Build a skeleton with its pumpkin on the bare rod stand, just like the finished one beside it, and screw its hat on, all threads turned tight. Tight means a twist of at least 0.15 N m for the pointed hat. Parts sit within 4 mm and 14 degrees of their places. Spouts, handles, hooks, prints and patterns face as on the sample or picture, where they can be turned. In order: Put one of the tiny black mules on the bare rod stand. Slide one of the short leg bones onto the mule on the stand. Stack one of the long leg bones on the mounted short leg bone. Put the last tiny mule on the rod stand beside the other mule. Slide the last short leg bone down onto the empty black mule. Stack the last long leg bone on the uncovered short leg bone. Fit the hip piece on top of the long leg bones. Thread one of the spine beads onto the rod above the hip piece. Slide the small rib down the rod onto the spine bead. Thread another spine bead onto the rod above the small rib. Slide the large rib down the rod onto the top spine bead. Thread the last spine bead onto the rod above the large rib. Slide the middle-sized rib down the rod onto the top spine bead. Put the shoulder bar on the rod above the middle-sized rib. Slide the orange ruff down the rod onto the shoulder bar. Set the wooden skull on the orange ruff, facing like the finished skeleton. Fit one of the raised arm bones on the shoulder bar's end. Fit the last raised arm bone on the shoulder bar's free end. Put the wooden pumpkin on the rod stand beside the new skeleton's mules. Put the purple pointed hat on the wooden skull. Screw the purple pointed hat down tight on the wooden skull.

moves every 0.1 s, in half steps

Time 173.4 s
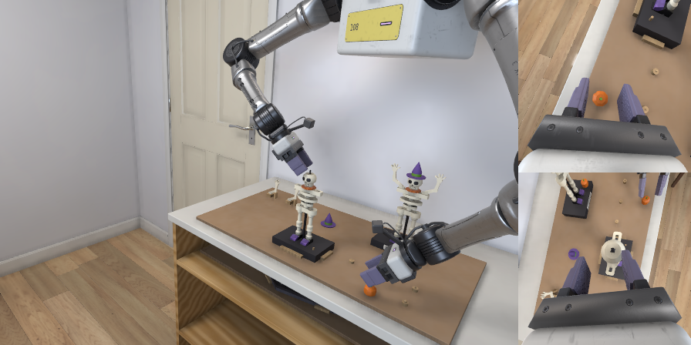C518 R537576492562575477462502407051e483498568 L573624430438570535548500587047e610530362

R504508602512508519473
R510516608513510523500
R510524608515512524500e556474582
R510532608517512526500e557476574 L500500500
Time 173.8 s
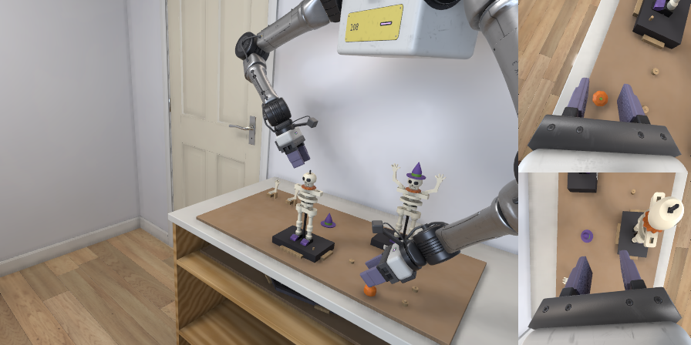C518 R538578512549584479456504410046e493492586 L573624430438570535548500587047e610530362

R510540604517512528500e560484564
R509550602518514530500e561492556
R505558596518514530500e555502540
R502566590515514528500e547510527
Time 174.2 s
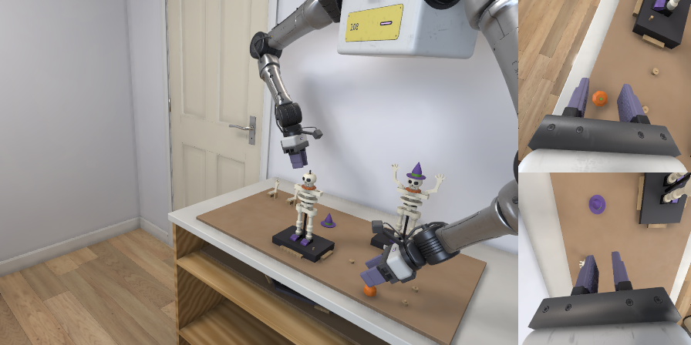C518 R540590537526596488445504417024e506490598 L573624430438570535548500587047e610530362

R502574584515512528500
R503578580515510526500
R502580572513510523500e543538505
R500578568512510519500e542540501
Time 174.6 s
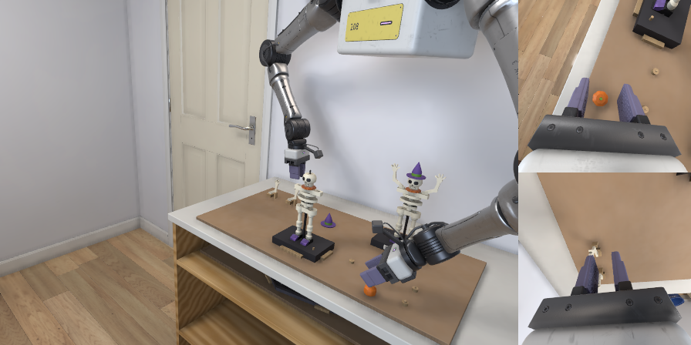C518 R540604553508600496438502422024e515496601 L573624430438570535548500587047e610530362

R502566556510508515500e540536499
R500548538505504509500e536526502
R500528522503502506500
R499512508
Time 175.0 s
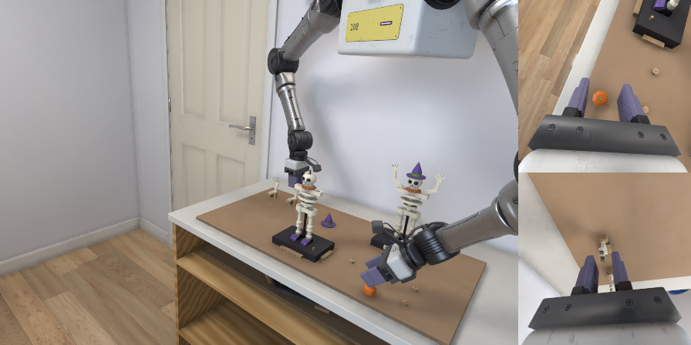C518 R540618564498600502434500425024e522502601 L573624430438570535548500587047e610530362

R498502500
hold
hold
R502516500e510512497
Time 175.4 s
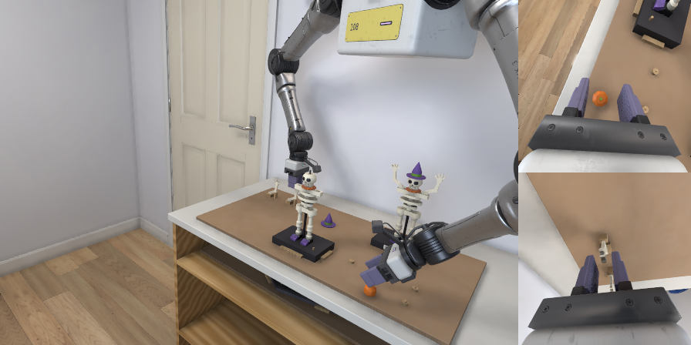C518 R540618564498600502434500425024e522502601 L573624430438570535548500587047e610530362

R502530498500498500500e519524492
R504536498e523528491
R502536500e523528489
R502532500e517524488
